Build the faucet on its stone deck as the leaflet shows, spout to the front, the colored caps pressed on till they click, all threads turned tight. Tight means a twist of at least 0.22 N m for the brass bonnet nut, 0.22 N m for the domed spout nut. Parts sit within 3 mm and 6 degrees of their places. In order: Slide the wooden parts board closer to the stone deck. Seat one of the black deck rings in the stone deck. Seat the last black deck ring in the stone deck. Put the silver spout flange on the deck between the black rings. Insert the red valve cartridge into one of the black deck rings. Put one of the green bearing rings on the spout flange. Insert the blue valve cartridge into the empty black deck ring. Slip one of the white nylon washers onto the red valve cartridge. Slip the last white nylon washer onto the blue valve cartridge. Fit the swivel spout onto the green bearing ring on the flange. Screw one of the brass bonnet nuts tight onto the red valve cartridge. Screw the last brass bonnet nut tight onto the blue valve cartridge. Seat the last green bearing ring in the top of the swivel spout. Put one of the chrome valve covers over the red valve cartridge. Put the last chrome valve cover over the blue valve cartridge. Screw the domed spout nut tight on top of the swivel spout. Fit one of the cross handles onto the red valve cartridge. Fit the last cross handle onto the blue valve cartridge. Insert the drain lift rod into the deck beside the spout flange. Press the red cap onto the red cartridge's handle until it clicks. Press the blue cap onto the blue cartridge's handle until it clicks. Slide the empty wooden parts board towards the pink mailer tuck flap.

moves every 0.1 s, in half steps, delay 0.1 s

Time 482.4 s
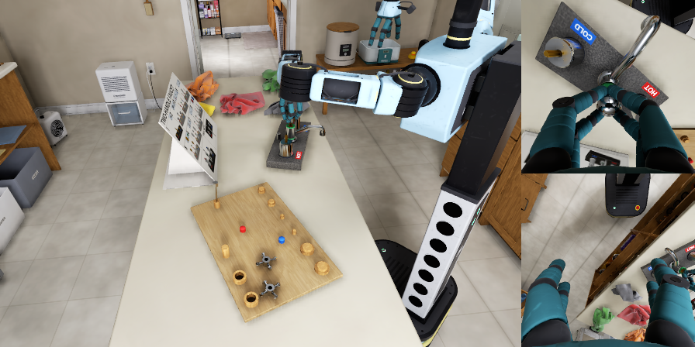C537 R608599584500600500430500429112t519434631i519566631m481566631r481434631e684551589 L518657545500600500543500410000t520506630i519492630m481488630r481513631e517591469

L502522499e501502504
hold
hold
L500502497
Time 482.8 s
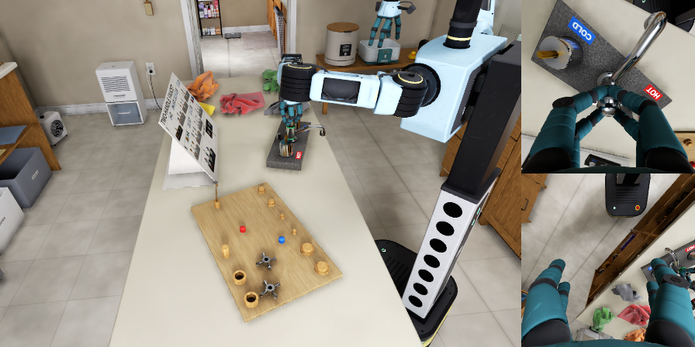C537 R608599585500600500430500429112t519434631i519566631m481566631r481434631e684551589 L518660546500600500543500410000t520506630i519492630m481488630r481513631e517591470

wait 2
L500500497500512500500
L500500497500530500500
L500500497500568500500
L499498496500604500500
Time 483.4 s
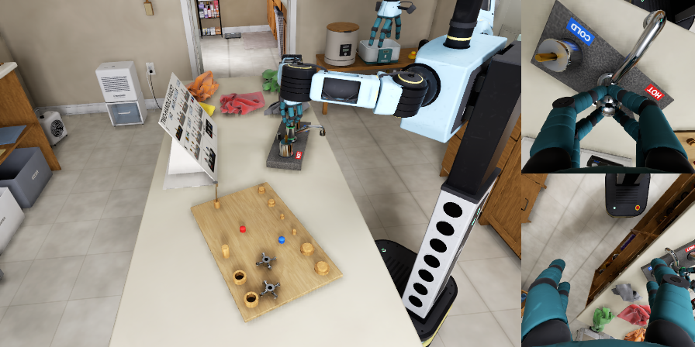C537 R608599585500600500430500429112t519434631i519566631m481566631r481434631e684551589 L519661546500600500538500408000t520506630i519491630m481488630r481513631e517591470

L499498496500632500500e500502500
L499498496500646500500
L499498496499650498500
L497498497499652498500e500504500
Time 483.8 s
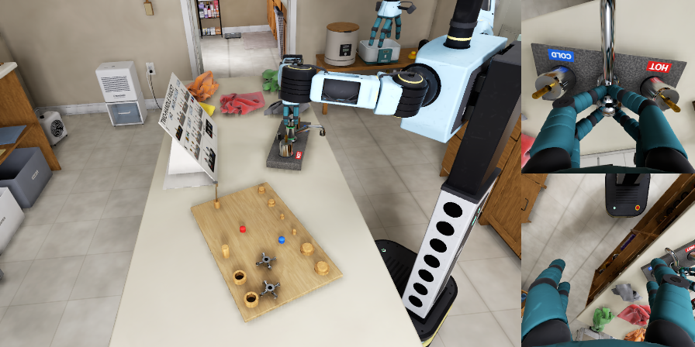C537 R608599585500600500430500429112t519434631i519566631m481566631r481434631e684551589 L519661546499600500478500402000t520506630i519491630m481488630r481513631e517592470

L497498497499652498500
L497498497500652500500
L499498498500652500500e500502500
L499498498500654500500
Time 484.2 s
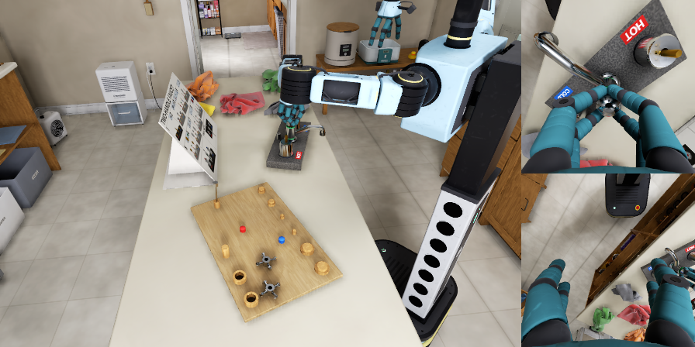C537 R608599584500600500430500429112t519434631i519566631m481566631r481434631e684551589 L519661545500600500419500441000t520506630i519491630m481488630r481513631e517593470

L497498500500654500500
L497498500498654501500e501502504
L500498500498652501500
L500498500498652501500
